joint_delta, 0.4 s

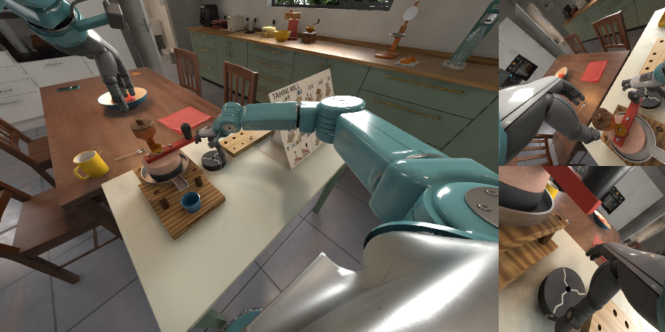R joints 91 42 -91 82 -122 44 -141, 669 -219 62, 10 3 -99, 96 25 11, 96, tips 15 -27 114, 21 120 115, 4 121 117. L joints 120 -1 -83 52 78 -78 40, 637 -40 333, 0 0 -100, -96 27 0, 67, tips 15 -6 125, 21 -87 125, 4 -87 125. Torso joints 238. Base. Camera 162 -47 494, 57 -41 -71, -59 -81 0

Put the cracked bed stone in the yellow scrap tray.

R489497498493491490504500t500500500i500500500m500500500 L500499500499499499499501t500501500i500500500m500500500
